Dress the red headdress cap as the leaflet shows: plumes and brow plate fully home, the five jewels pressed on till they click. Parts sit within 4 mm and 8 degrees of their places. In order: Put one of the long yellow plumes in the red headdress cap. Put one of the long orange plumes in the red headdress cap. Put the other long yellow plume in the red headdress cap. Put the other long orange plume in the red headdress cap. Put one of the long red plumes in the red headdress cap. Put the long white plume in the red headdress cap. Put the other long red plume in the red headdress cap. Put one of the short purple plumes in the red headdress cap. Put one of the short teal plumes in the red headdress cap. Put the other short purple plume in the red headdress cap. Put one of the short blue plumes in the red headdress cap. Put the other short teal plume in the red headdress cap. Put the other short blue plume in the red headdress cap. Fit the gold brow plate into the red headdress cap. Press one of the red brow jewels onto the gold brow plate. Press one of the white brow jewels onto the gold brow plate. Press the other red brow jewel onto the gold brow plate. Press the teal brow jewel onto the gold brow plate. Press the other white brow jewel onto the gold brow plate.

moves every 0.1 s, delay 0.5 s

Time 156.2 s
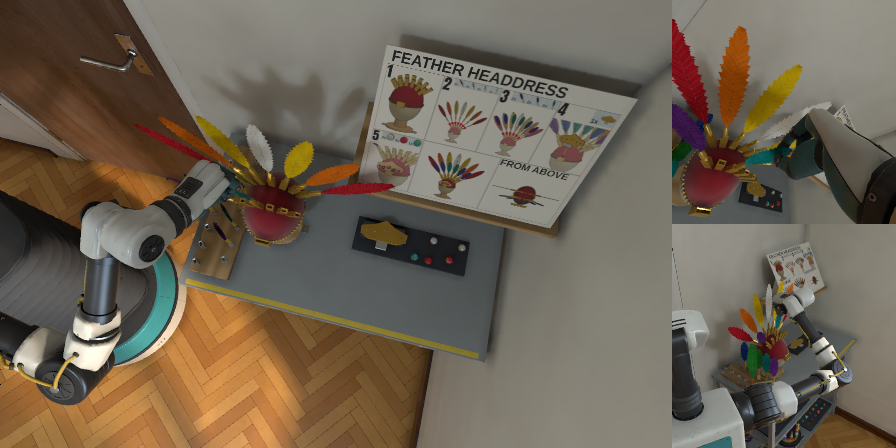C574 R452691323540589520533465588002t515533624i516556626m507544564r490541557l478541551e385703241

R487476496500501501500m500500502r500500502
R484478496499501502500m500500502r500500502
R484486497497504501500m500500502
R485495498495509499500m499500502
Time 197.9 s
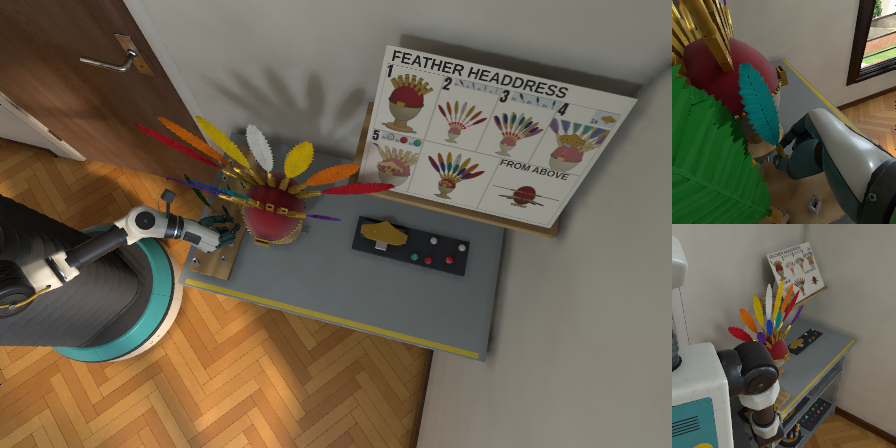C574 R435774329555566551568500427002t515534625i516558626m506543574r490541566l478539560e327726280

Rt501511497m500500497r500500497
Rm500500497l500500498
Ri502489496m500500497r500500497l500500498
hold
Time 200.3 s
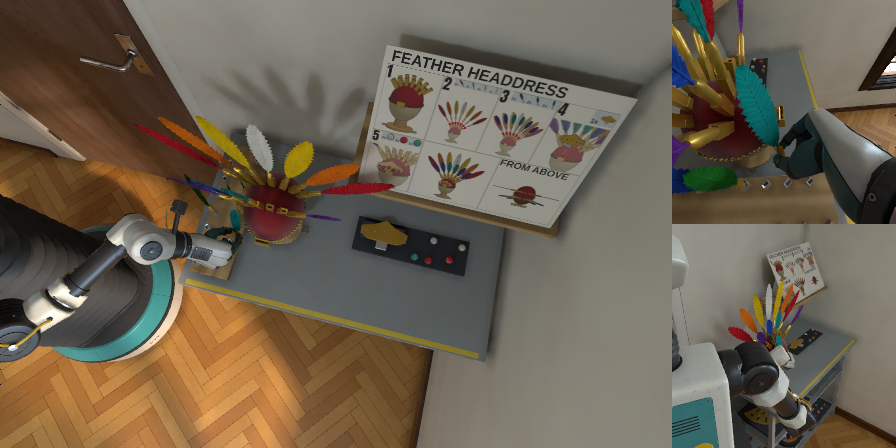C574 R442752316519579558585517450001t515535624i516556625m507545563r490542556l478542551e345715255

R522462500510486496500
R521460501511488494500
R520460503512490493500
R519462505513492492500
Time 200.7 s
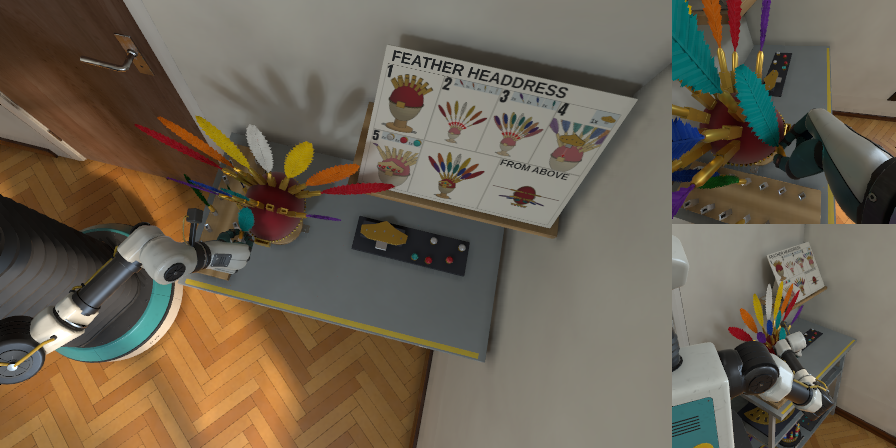C574 R450741314498576565593525473001t515535624i516556625m507545563r490542556l478542551e358702247

R517466507513494492500t502511496i501490496r500501499
R512473510512496493500
R509481512510497494500
R504492511506499496500
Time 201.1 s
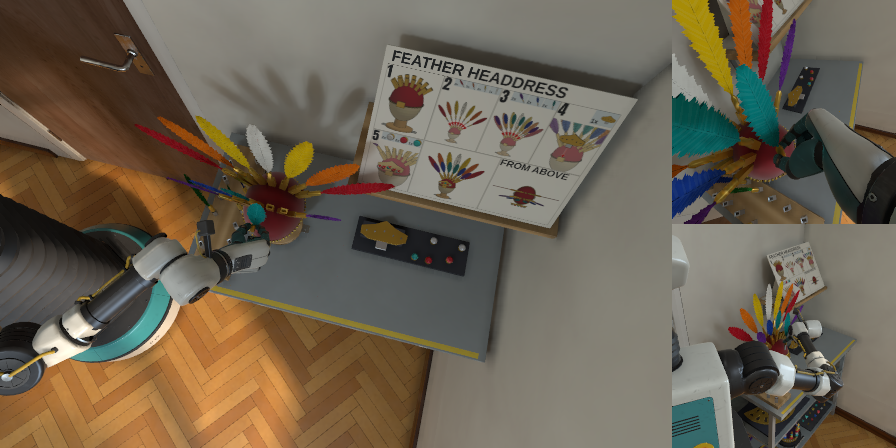C574 R459725314489566574598521496001t515535624i516556625m507545563r490542556l478542551e366692246

R501501510504500497500
R499503506
hold
hold
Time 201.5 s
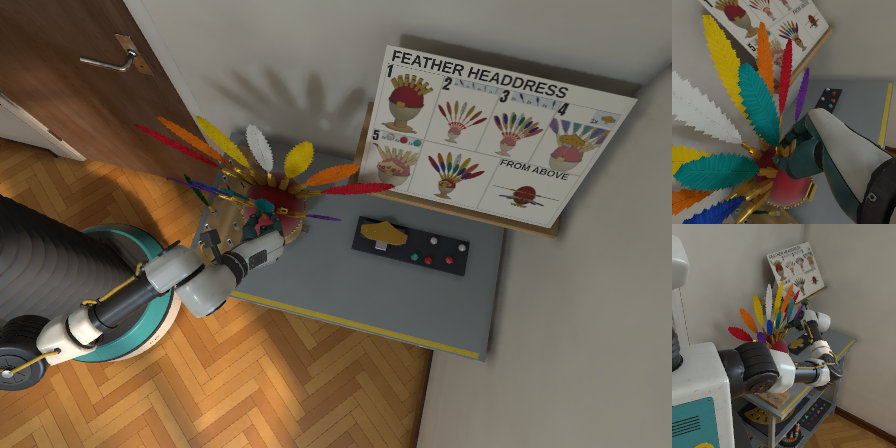C574 R467712318488553584599510508001t515535624i516557625m507545563r490543556l478542551e370688250

hold
hold
R497498501
R496497501
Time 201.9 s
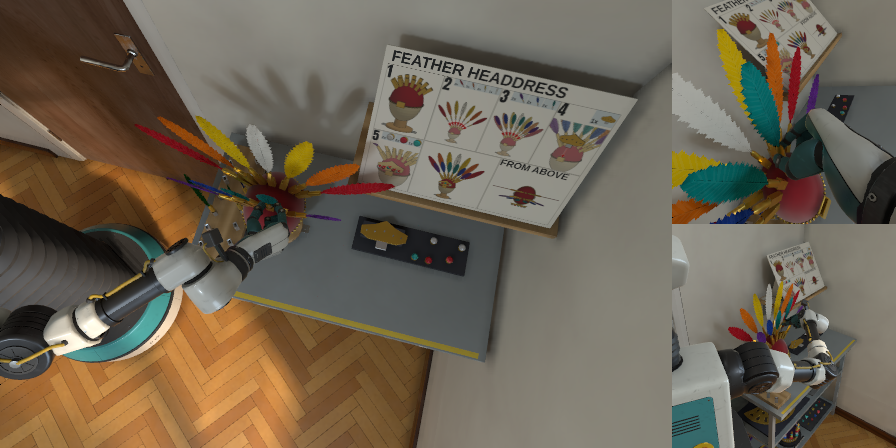C574 R468712321490549587599506509001t515535624i516557625m507545563r490543556l478542551e370690253

R497497500
hold
hold
hold
R498499501
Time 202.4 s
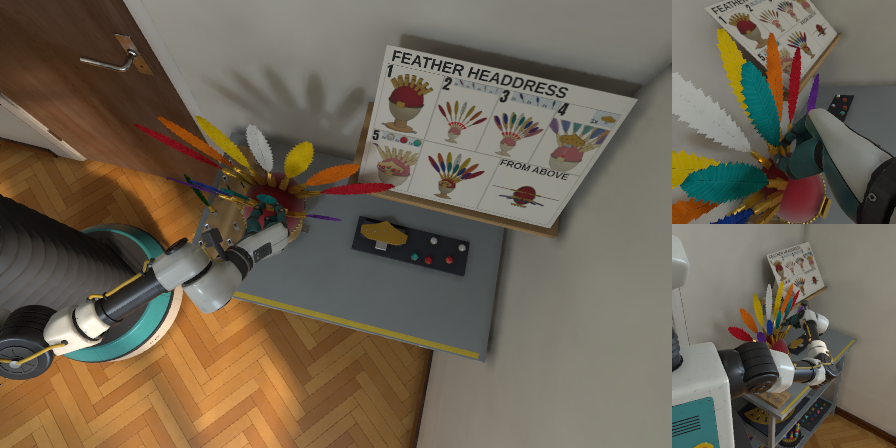C574 R468712321490549587599506509001t515535624i516557625m507545563r490543556l478542551e370690252

R498501502
R498502502500500499500
R498501502
R498501501
R498502501
R498503501499501499500
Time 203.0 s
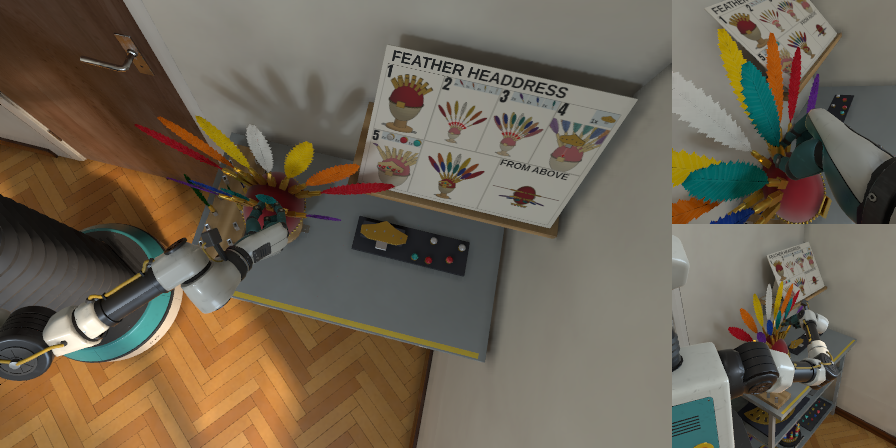C574 R468713322490549587599506509001t515535624i516557625m507545563r490543556l478542551e370690253

R498503502499502499500
R497503502
R497503502500502500500
R497503501
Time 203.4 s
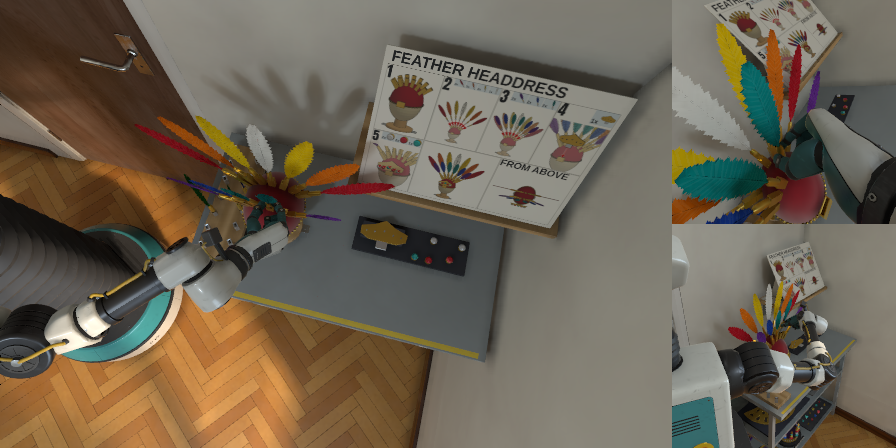C574 R468714322490549587600505508001t515535624i516557625m507545563r490543556l478542551e370691253

R497504501500502500500
R497504502
R497504502499502500500
R498503501
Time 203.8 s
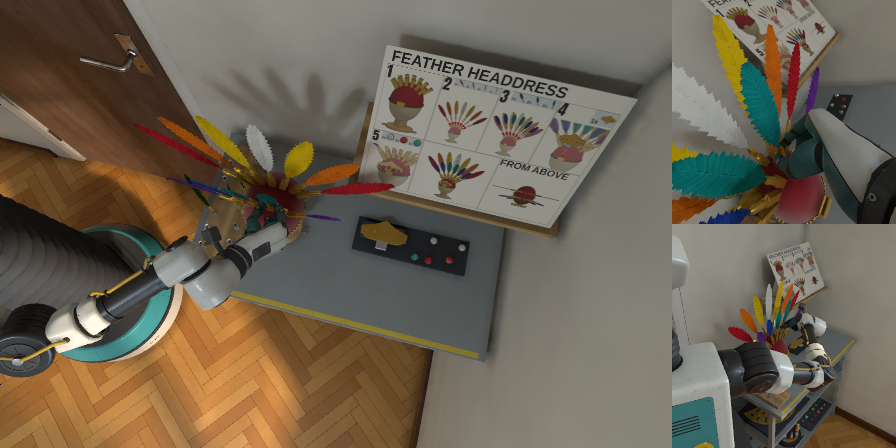C574 R467716323493550587600505506001t515535624i516557625m507545563r490543556l478542551e369693254

R497503501
R497502502500501500500
R498502502500502500500
R498502501
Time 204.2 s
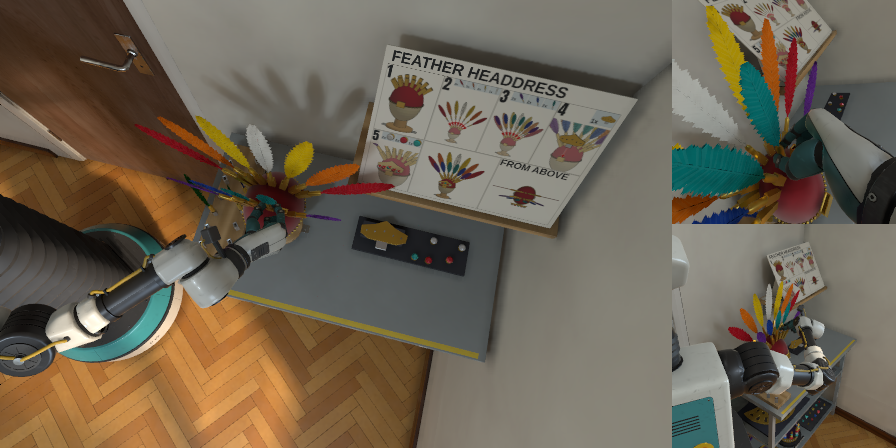C574 R467719323495550586600505503001t515535624i516557625m507545563r490543556l478542551e367694254

R497503501
hold
R499498500
hold
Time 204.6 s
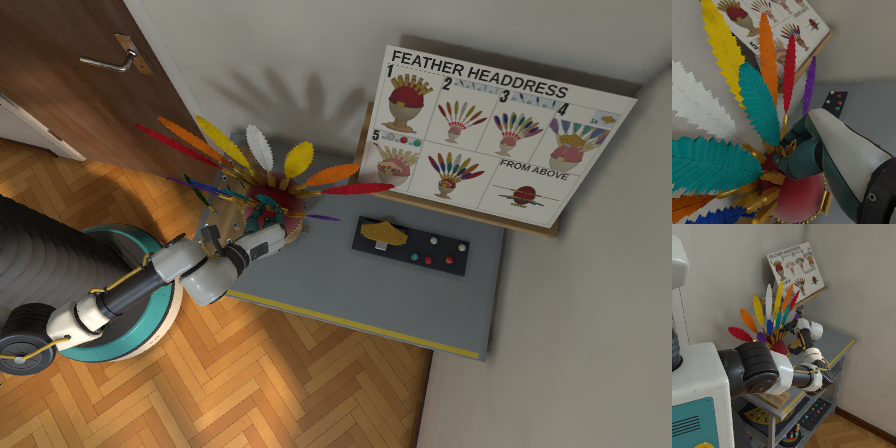C574 R467721324497550586600505501001t516535624i516556625m507545563r490543556l478542551e367696254

hold
R498498501
hold
hold
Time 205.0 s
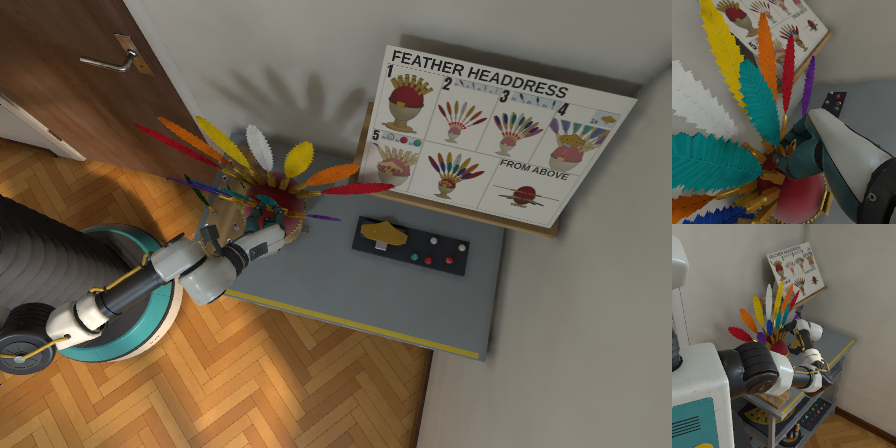C574 R467721323497550587600504501000t516535624i516557625m507545563r490543556l478542551e366696254

Rt501506498i501494498
Rt500501500i500499500
Rt500498500i500502500
Rt500496500i499504500
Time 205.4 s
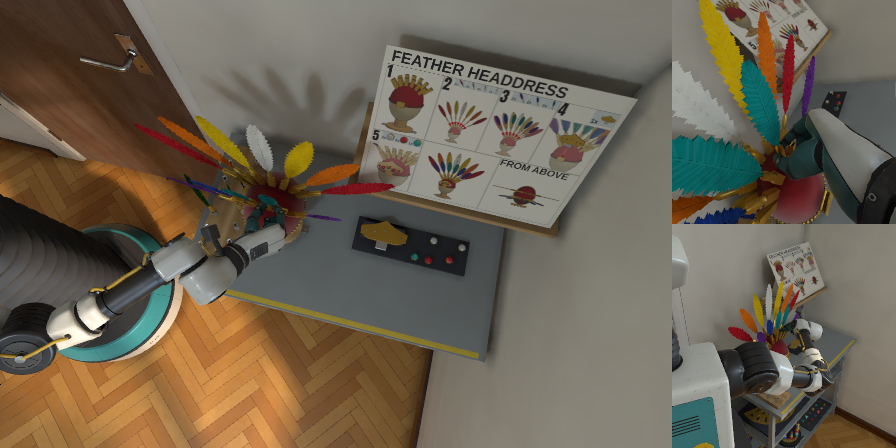C574 R467721323497550586600505501000t516535624i516557625m507545563r490543556l478542551e367696254

Rt500496500i499504500
Ri499504500m500500501r500500501
Ri500504500m500498504r500499502l500499501
Rm500499507r500498506l501498505
R498495495t500498500i500503500m500500505r500499504l500498504
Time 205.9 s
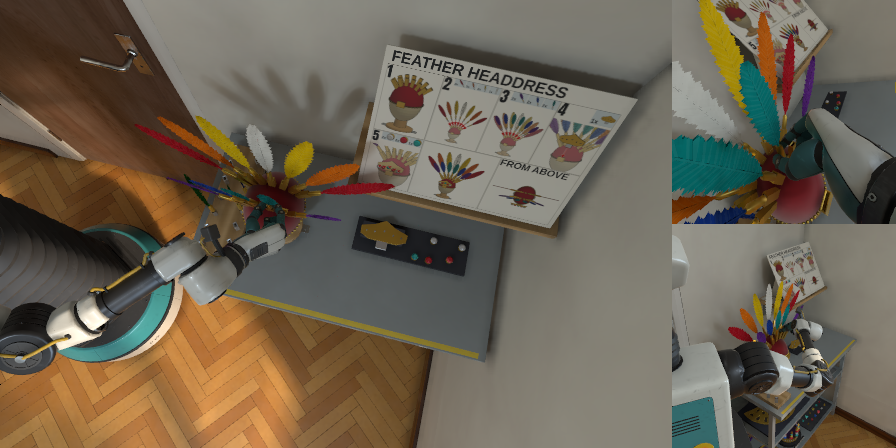C574 R467721324497550586600505501005t516532624i516560625m507545563r490543556l478542551e367696254

R498489485m500500503r500497504l501499506
R498481479498499499500t499498501m499500502r500498504
R497472479496497497500m499500502l501499504
R494467483493494495500m500500502l500500502
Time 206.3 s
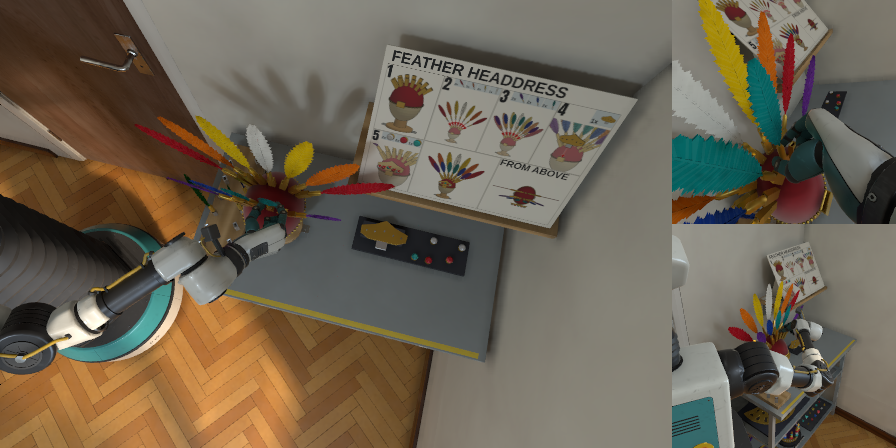C574 R467721324497550586600505501008t516530624i515564625m507543567r490542558l478541552e367696254

R489467489490492495500m500500502r500501501l500500501
R485466494487491495500m500500502r500501501
R483465498486490495500m500500502r500501501
R482465501486489494500
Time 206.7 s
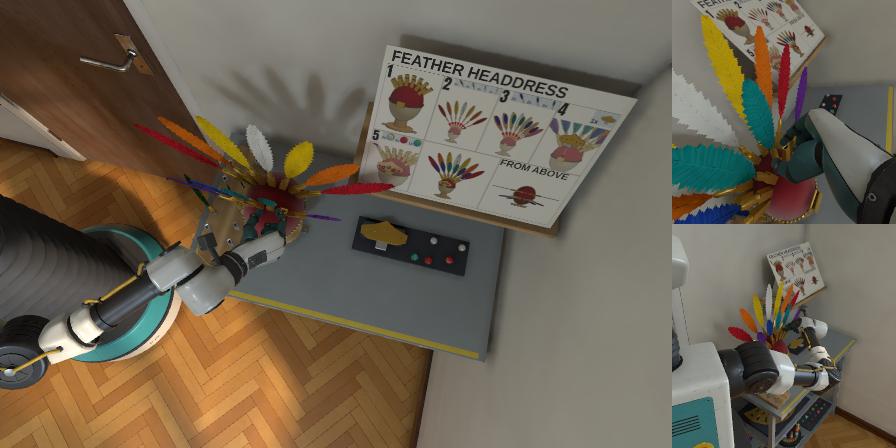C574 R467714316496553585600503503012t515528625i515566625m506543571r490539564l479539558e367690246

R482465504486489493500
R482467508487491491500m500501501
R483467512489491489500
R483468516491491488500
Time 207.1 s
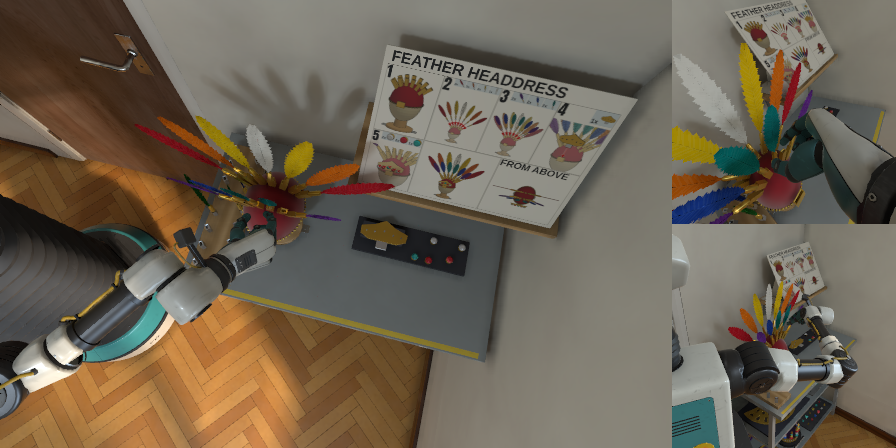C574 R461701312491567573599497516012t515528625i515566625m506543573r490540565l479539559e369678237

R484468521493491487500
R484469526494492485500
R485470530496492483500
R485472534498493482500
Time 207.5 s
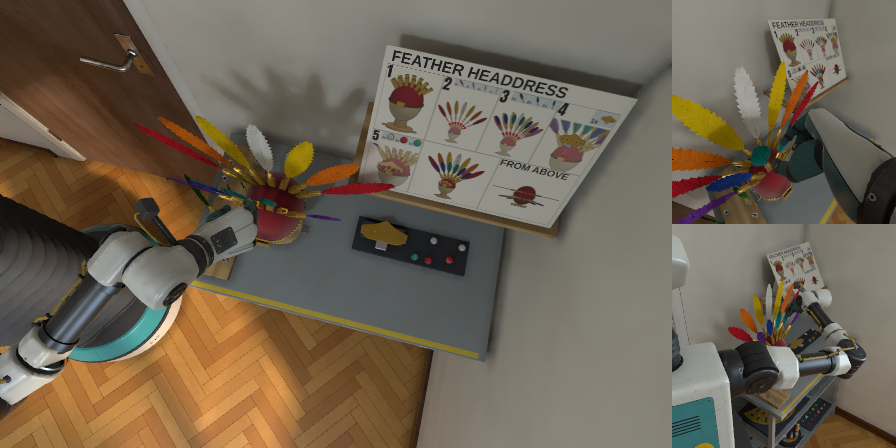C574 R453686315492583556593487533012t515528625i515566625m506544574r490540566l479539559e370669233

R485474537500494482500
R484477539501496482500
R485482539501498483500
R487487537501500485500
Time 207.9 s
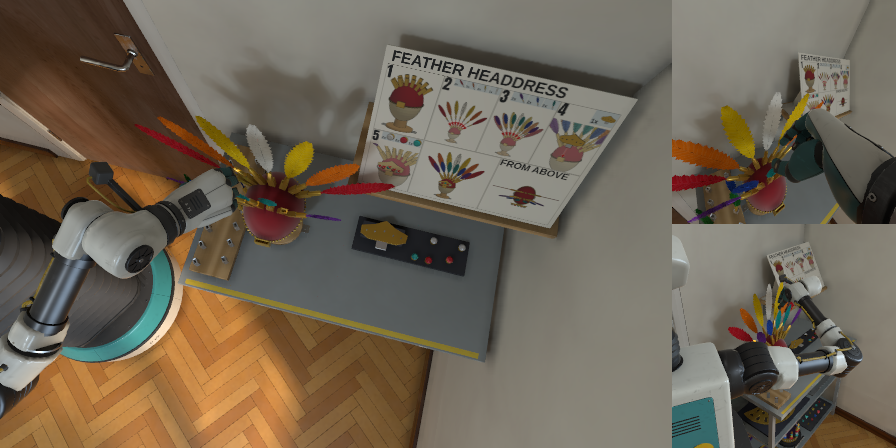C574 R448673326506587549583469545012t515528625i515566625m506544574r490540566l479539559e372674239

R488492535501503488500
R488500534499506490500
R489509534497509492500
R491517532495511495500
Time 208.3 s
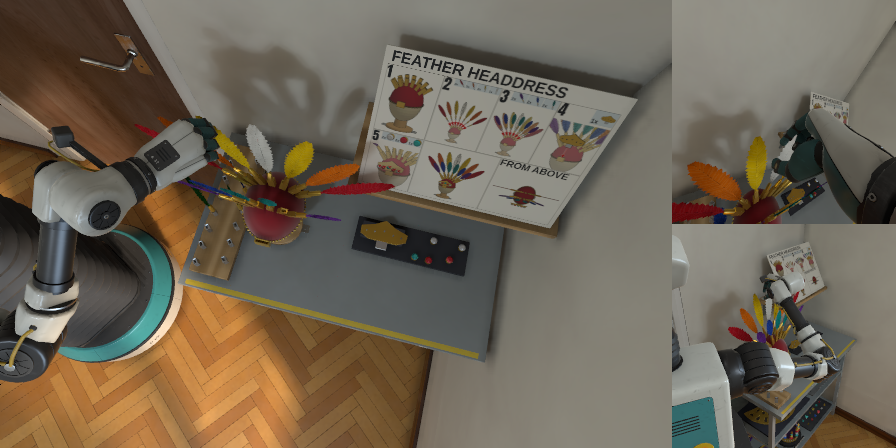C574 R442665342526583550570448549012t515528625i515566625m506544574r490540566l479539559e372689258

R494524527492512498500
R496528521489513500500
R498530517488513501500
R499530514486513501500
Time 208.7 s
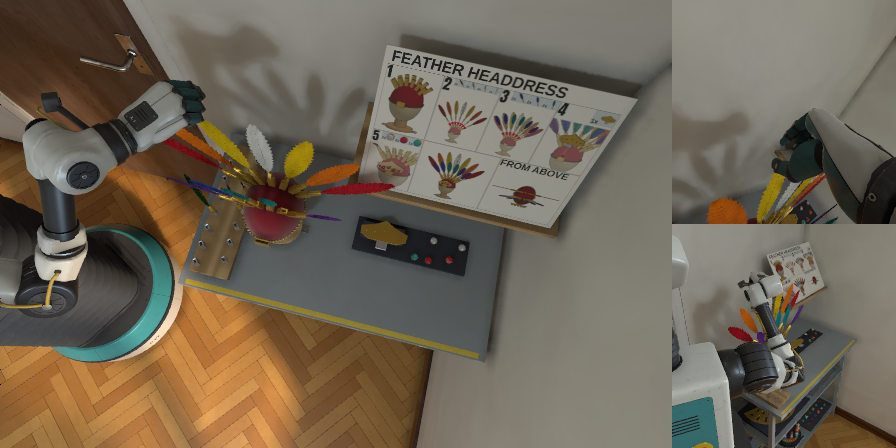C574 R439666357541579545567440543012t515528625i515566625m506544574r490540566l479539559e365702287

R499530511485512501500
R498531509484511501500
R498530508483510501500
R499529507483509500500
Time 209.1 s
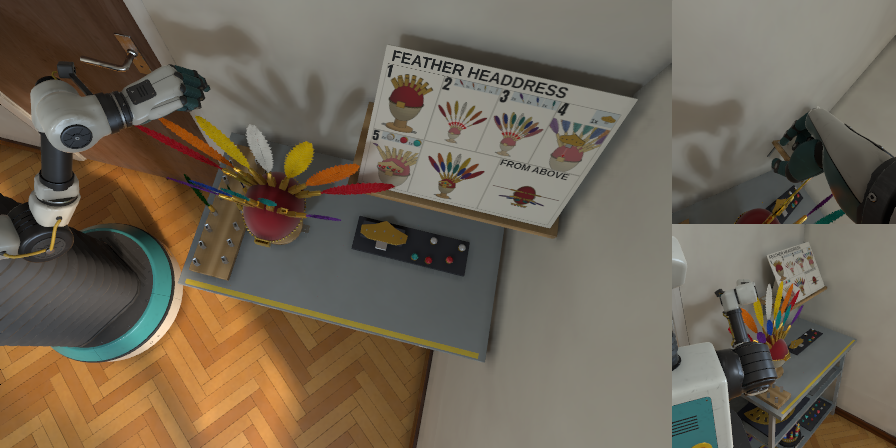C574 R438679365547585523575447539012t515528625i515566625m506544574r490540566l479539559e351707310

R499529505483509500500
R498531503482508500500
R498531502482507500500
R498532501482507500500
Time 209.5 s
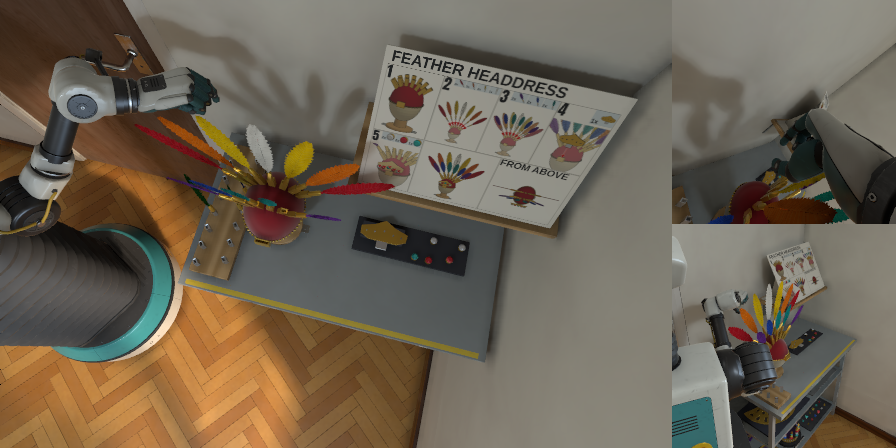C574 R438692367548588498582457538012t515528625i515566625m506544574r490540566l479539559e343706321

R498533500482506500500
R498537498482505500500
R497540496483504500500
R497541494485503501500
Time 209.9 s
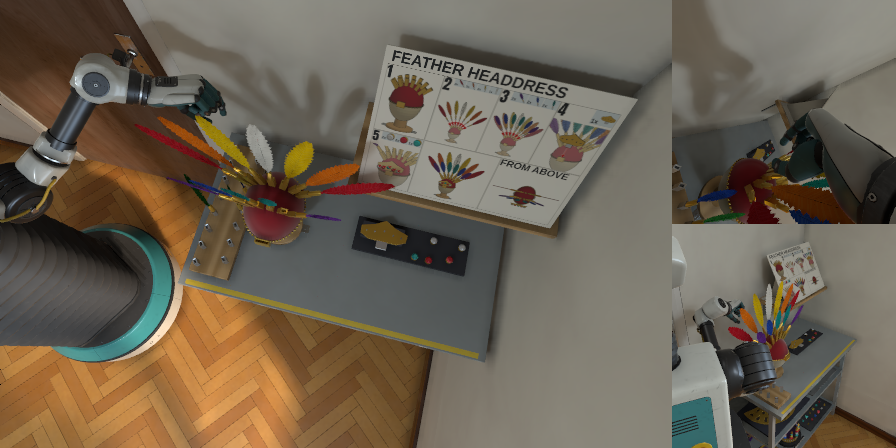C574 R438707368545583466587468538012t515528625i515566625m506544574r490540566l479539559e340704326

R496537492489501502500
R497531489493500502500
R499524489497499501500
R500514492499499501500
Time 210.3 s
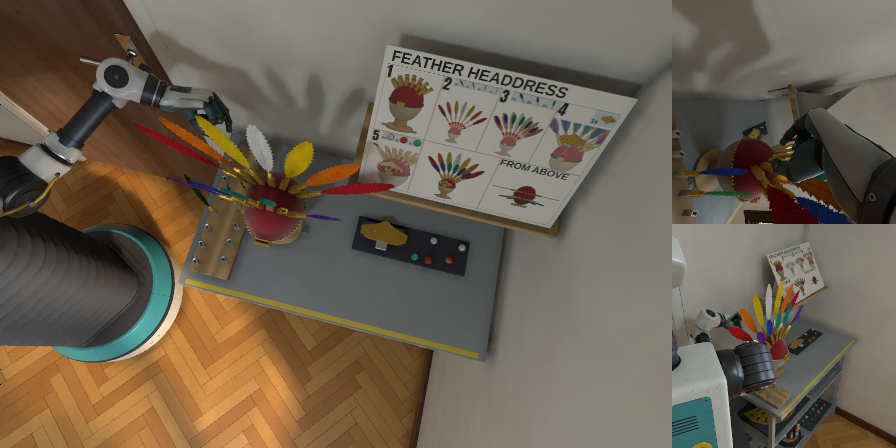C574 R437722366542572445590478539012t515528625i515566625m506544574r490540566l479539559e340703328

R500505496
hold
hold
hold
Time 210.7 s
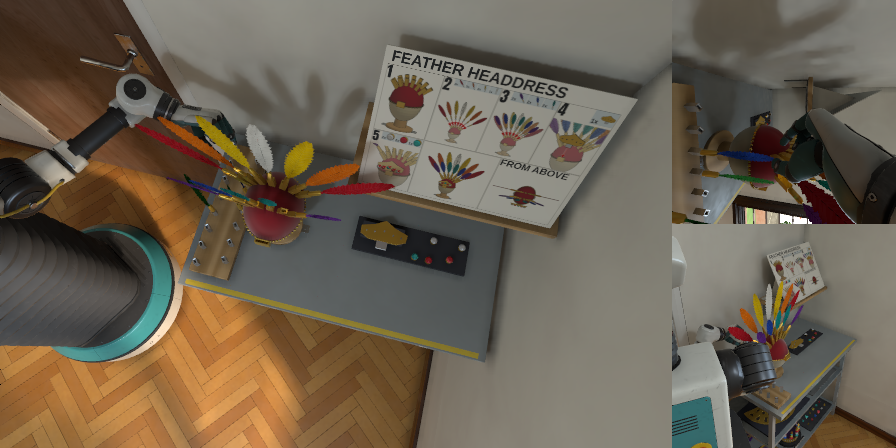C574 R437737362540566436590485541012t515528625i515566625m506544574r490540566l479539559e340704326

hold
R501502495
R504506490
R506509488500501500500
R505509489
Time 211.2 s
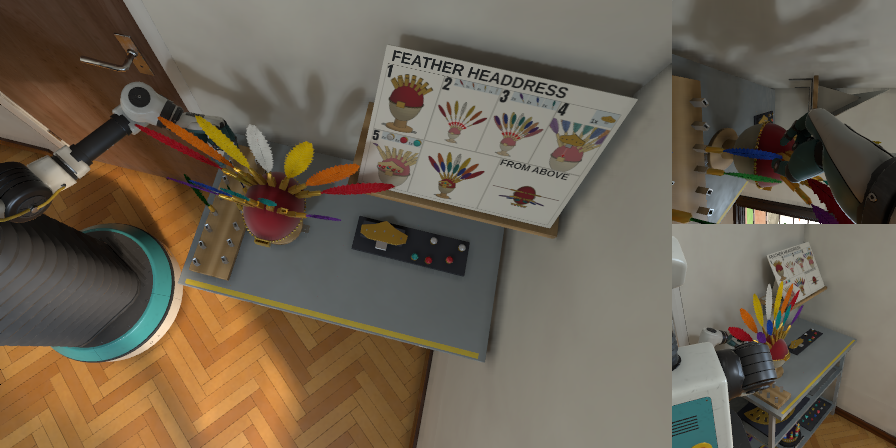C574 R437738361540566436590485541012t515528625i515566625m506544574r490540566l479539559e340704325

R504507491
R502505494
R500502497
hold
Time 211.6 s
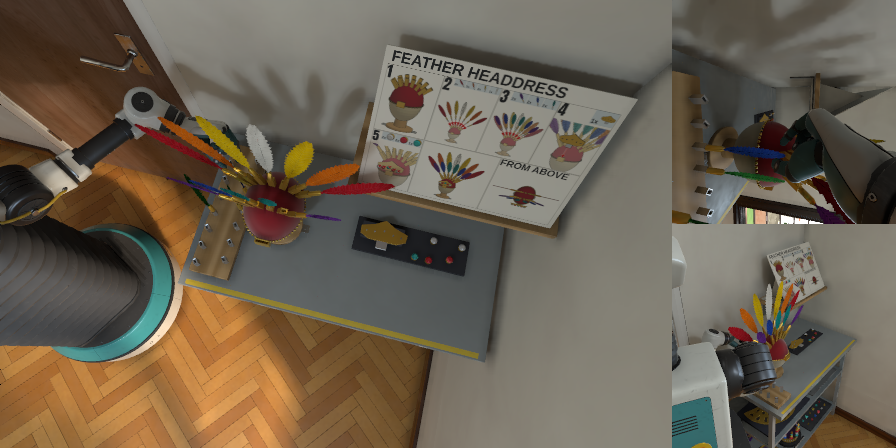C574 R439741358539566436590485540012t515528625i515566625m506544574r490540566l479539559e342705323

hold
Rt500506500i500495500
hold
Rt500506500i500495500
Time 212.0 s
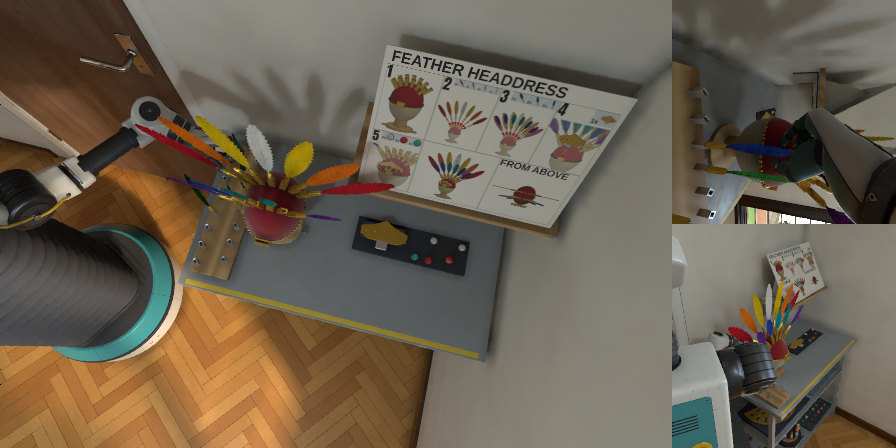C574 R441744355539566436591485540012t515528625i515566625m506544574r490540566l479539559e343706322

Rt500506500i500495500
Rt500506500i500495500
Rt500506500i501495500
Rt500506500i501494500
Ri501494500
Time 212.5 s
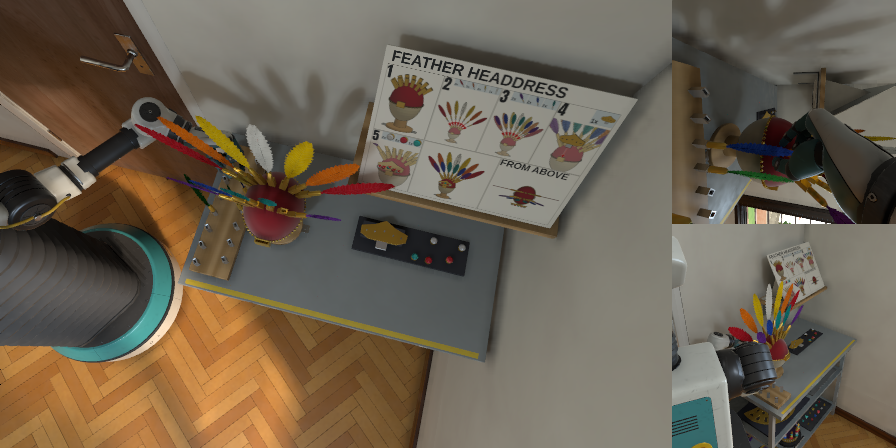C574 R441744355539566436591485540005t515533625i515562625m506544574r490540566l479539559e343706322

Rt500503499i500497499
Rt501508497i501494497m500500499r500500499l500500499
Rt502512495i502490496m500500497r500500497l500500497
Rt502513495i502489495l501500497
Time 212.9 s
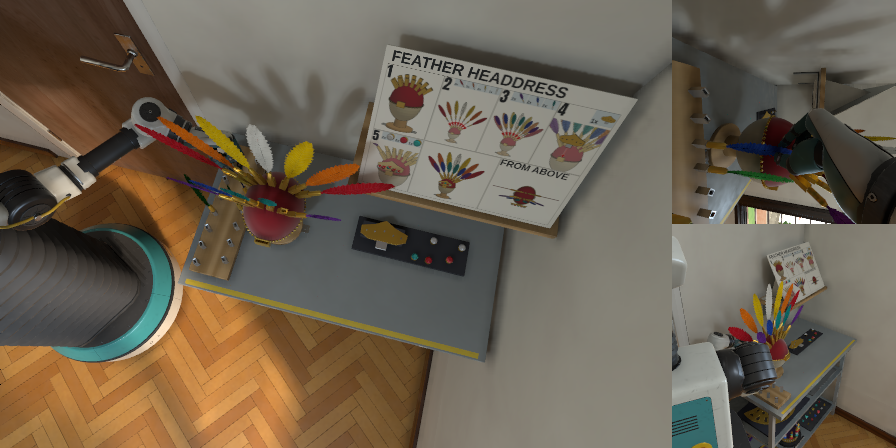C574 R441744355539566436591485540000t515539625i516556626m506544574r490540566l479539559e343706322

Ri502488496m500500497r500500497
Rm500500497r500500497l501501498
Rm500500497l500500498
Rm500500497r499500497l500500498
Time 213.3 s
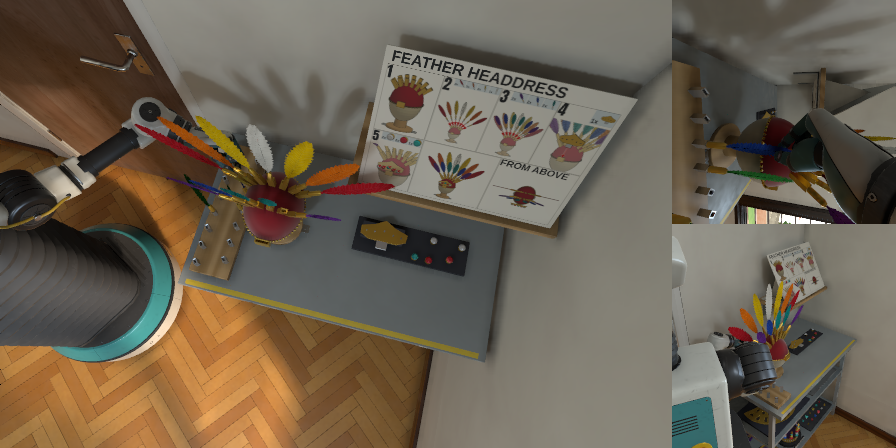C574 R441744355539566436591485540000t515542625i516555626m506544573r491540564l479539558e343706322

Rm500500497l500500498
R499497500m500500497r500501497l500501498
R499491500
R500484500m500500497r500501498l500501498
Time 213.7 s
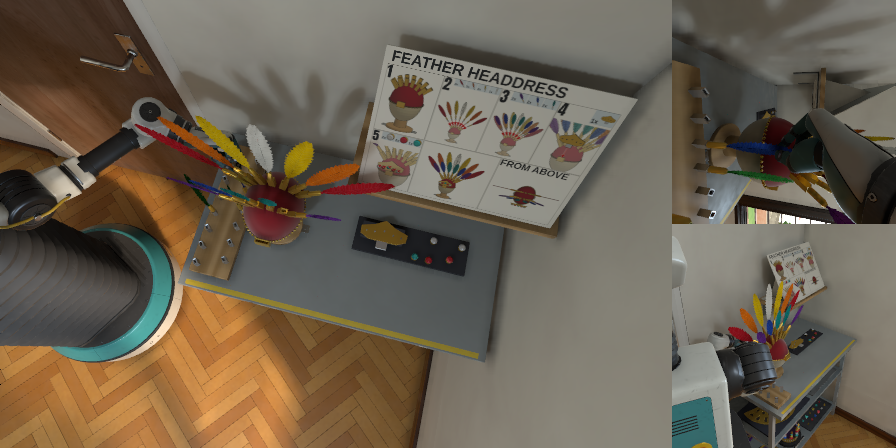C574 R441744355539566436591485540000t515542624i517555626m506544570r491540561l479540555e343706322

R499482500501499500500
R498481500
R498481501m500501499r500501499l500501499
R500481504501500499500
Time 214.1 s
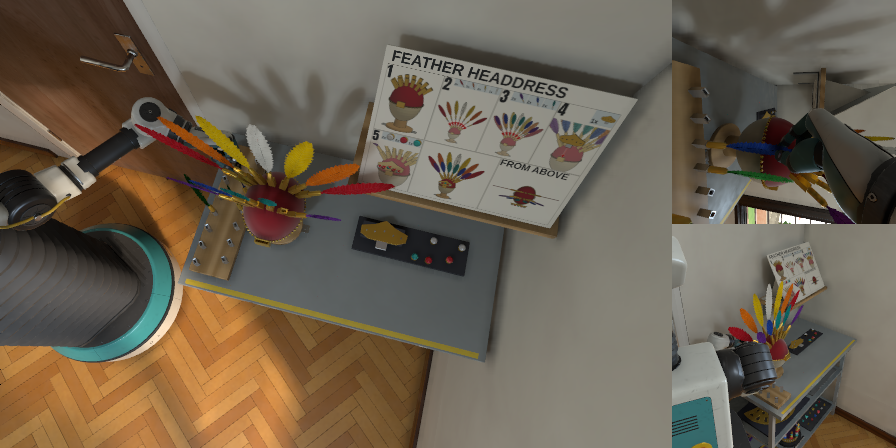C574 R441743355539566436591485540000t515542624i517555626m506544566r490541558l479540553e343706322

R501478508502499498500
R501473511503498498500
R504466511502496498500
R508459511501493497500
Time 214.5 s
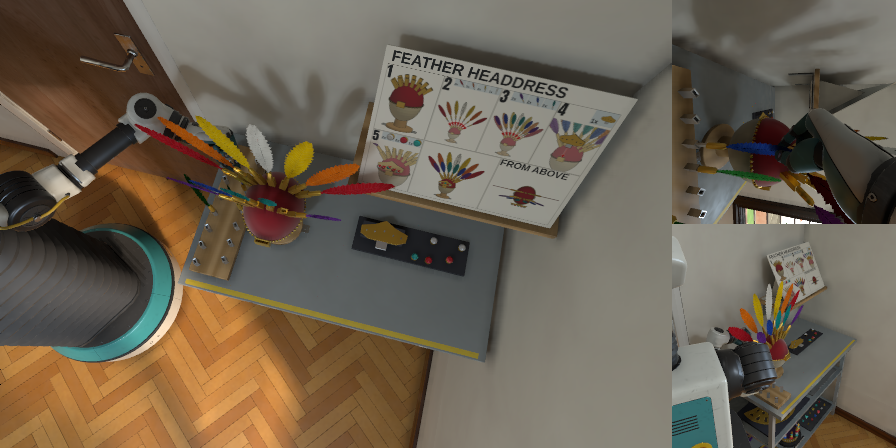C574 R441736355539567437590485541000t515542624i517555626m507544564r490541557l478541551e342706322

R513453508499491496500
R515451505497490495500
R517449503495489494500
R517450501494488494500
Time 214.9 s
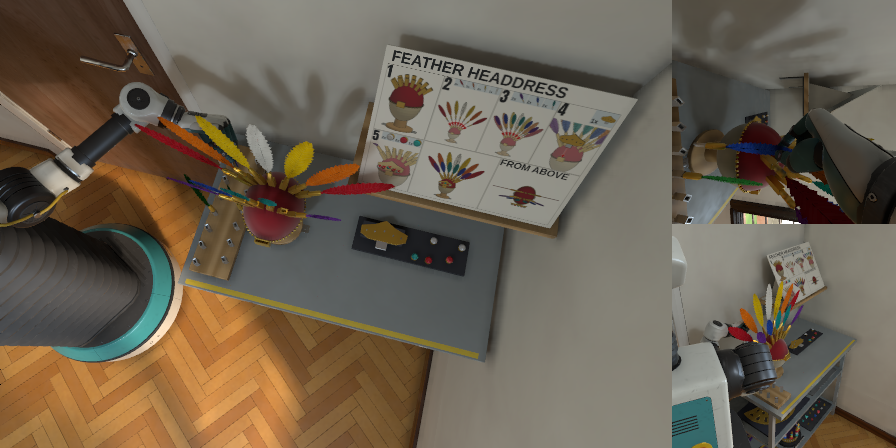C574 R442727359542568440589482542000t515542624i517555626m507545563r490542556l478542551e343704324

R519449499493488493500
R519450498491488493500
R519451496490488492500
R519450494490488492500
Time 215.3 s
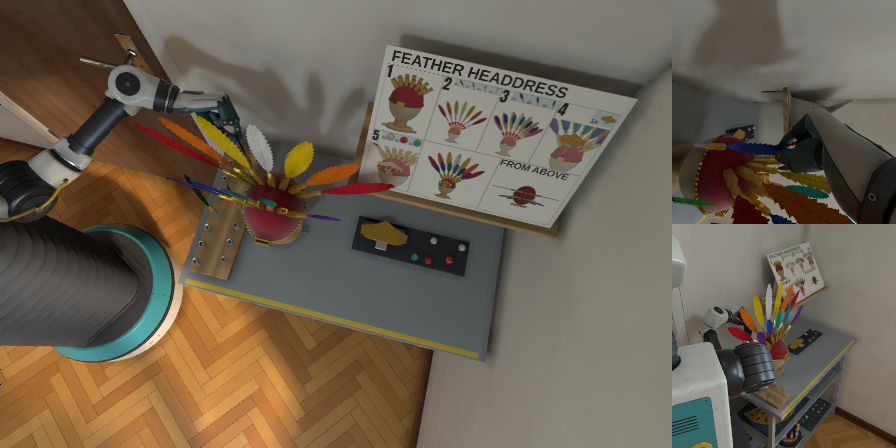C574 R449707362554563445581478554000t515542624i517555626m507545563r490542556l478542551e347700325

R518452493490489492500
R519451492489489491500
R519453489488489491500
R519454487488489491500
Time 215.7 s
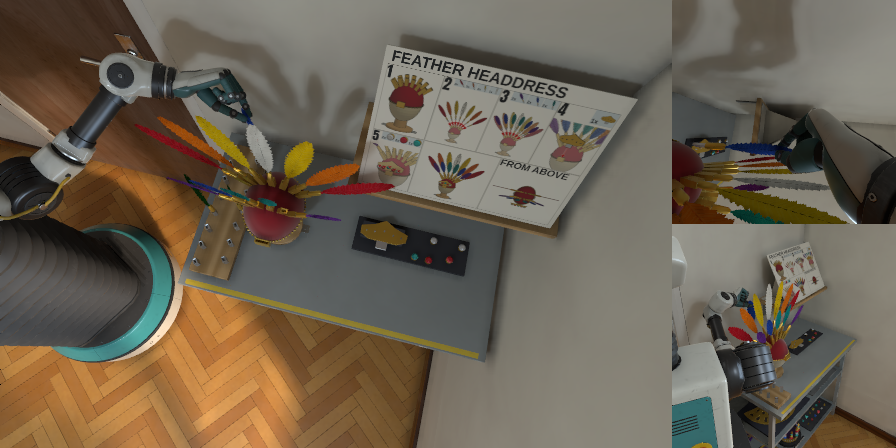C574 R460683362572548450565479573000t515542624i517555626m507545563r490542556l478542551e353695324

R519456484487490491500
R518460481487492492500
R517468478489493496500
R516475476490494501500
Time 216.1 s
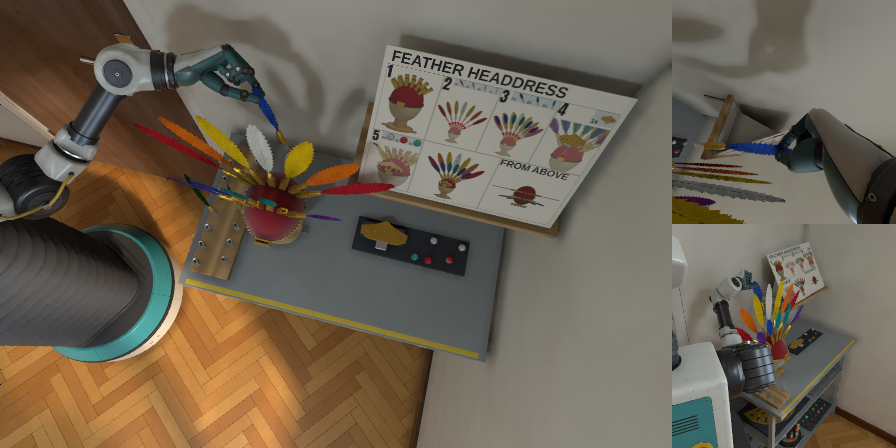C574 R468665359583533455552484584000t515542624i517555626m507545563r490542556l478542551e361688322

R515484474493495505500
R513495474497496509500t503511496i502488495r499501500
R512503475502495513500
R511507476505495515500
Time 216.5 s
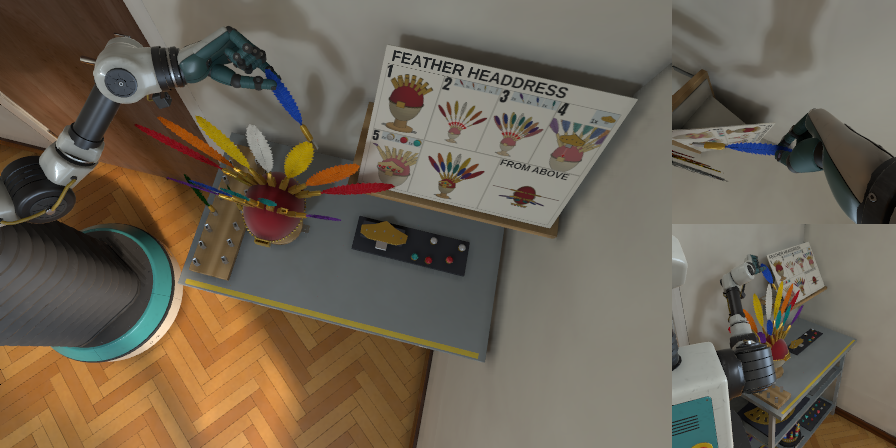C574 R479646351592515463538497593000t515542624i517555626m507545563r490542556l478542551e368681317

R509512478508495515500
R507514481509495515500
R505515482510495515500
R504516483511496515500
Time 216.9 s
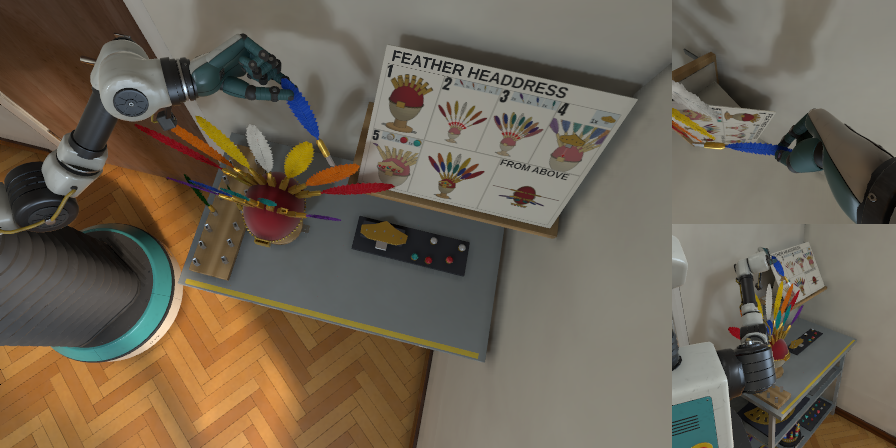C574 R486643340592524469531506595000t516541624i517554626m507545563r490543556l478542551e375674310

R503518484511497515500
R502519484511497515500
R501519484512497514500
R500519484513498514500
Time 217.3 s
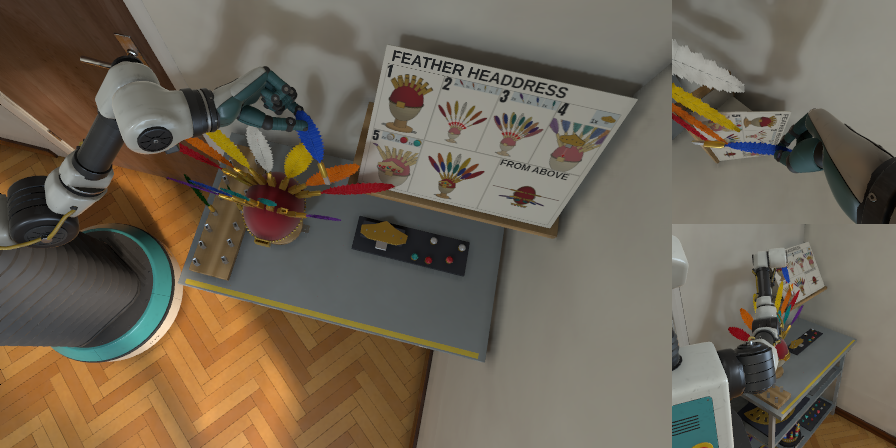C574 R489650333587545479523501597000t516541624i518554625m507545563r490543556l478542551e381669301

R499521484513499514500
R498522484512500513500
R497524483512501513500
R496526483511501513500
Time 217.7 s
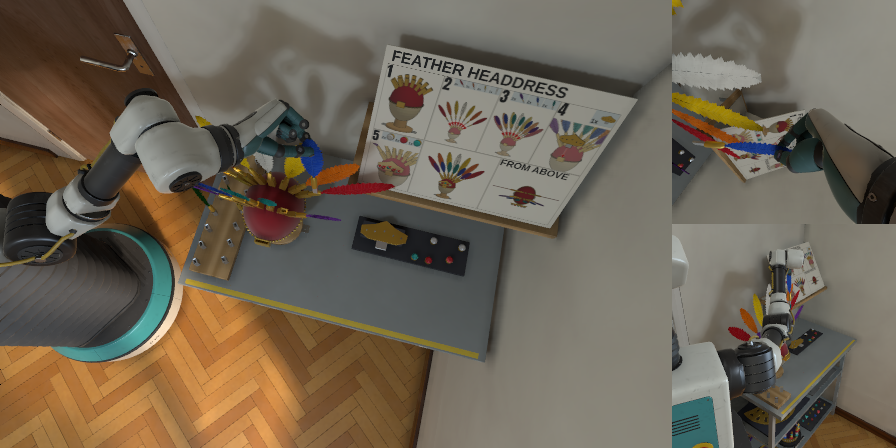C574 R491661326573568494520488597000t516541624i518554625m507545563r490543556l478542551e383665292

R495527483508502510500
R494526485504503507500
R493523490502502504500
R493516495500501502500
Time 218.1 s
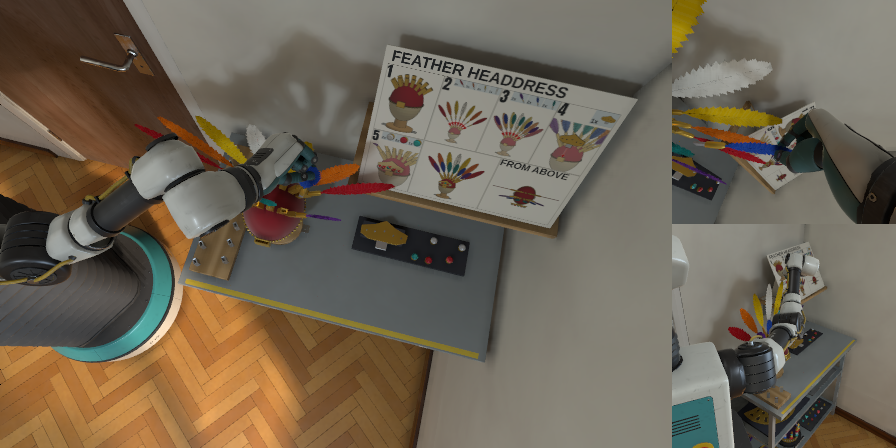C574 R491672319558581508524474594000t516541624i518554625m507545563r490543556l478542551e385664284

R494509498
hold
hold
hold
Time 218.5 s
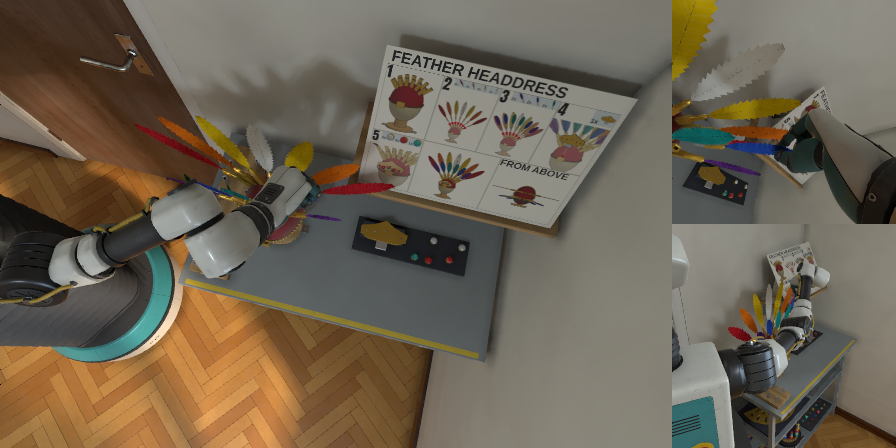C574 R490683313548587513530470591000t516541624i518554625m507545563r490543556l478542551e384669277

hold
hold
R498499501
R498501503
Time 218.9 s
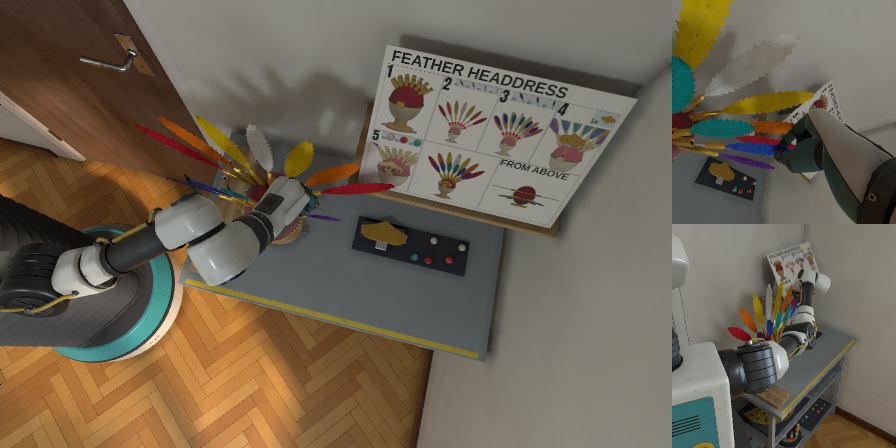C574 R488687313547587513530470591000t516541624i518554625m507545563r490543556l478542551e383671276

R498502503
R497501502
R496500501
R495501500
R495502500501501500500
R495503501
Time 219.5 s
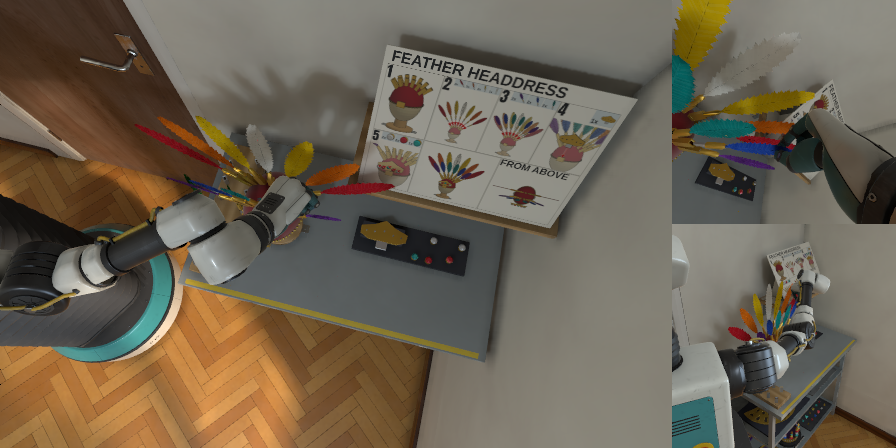C574 R489688313547587513530470591000t516541624i518554625m507545563r490543556l478542551e383671277

R496503501500501500500
R496503501
R495503501500501500500
R495503501
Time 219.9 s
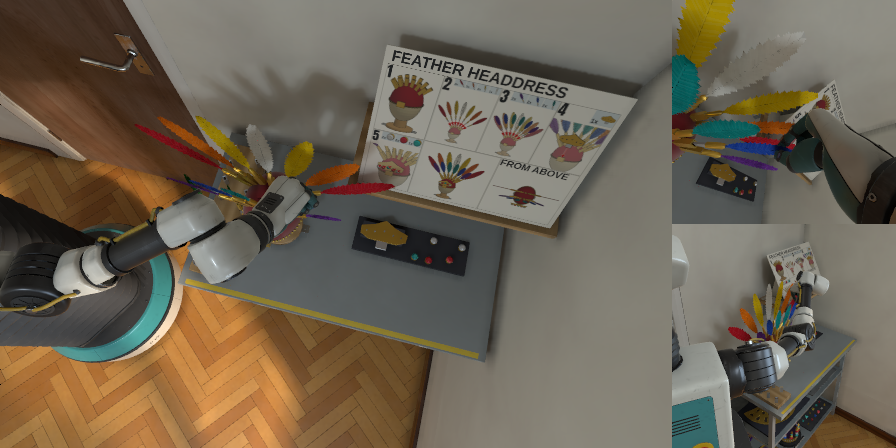C574 R488690314547587513531470590000t516541624i518554625m507545563r490543556l478542551e383673276

R495503500500501500500
R495502501
R495503501500501500500
R496503501
